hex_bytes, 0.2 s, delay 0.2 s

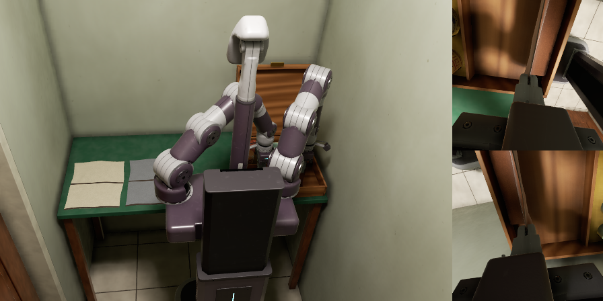R 390 1233 1300, 0 100 -4, -12 4 99, 2. L 219 1233 1281, 1 100 -4, 13 -4 -99, 2. Base. Camera 1350, 4 66 75, 100 -6 0

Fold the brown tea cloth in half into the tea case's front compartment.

7FE88386D859807801FFF8027788787C47F9802FFF800800800
